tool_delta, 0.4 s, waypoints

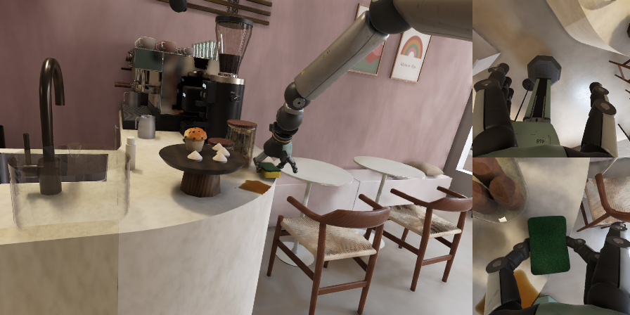R 156 292 920, -5 85 52, 96 -11 27, 47, tips 0 -38 145, 23 94 137, 0 27 146, -23 90 138. L -101 -74 264, 0 100 0, 38 0 92, 126, tips 0 76 145, 23 -74 147, 0 -74 147, -23 -74 147. Camera 322, 4 28 96, 99 -13 0

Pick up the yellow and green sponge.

R498487480517503472484t500503500i500501500m500495499r500498501 L499498500500500500500
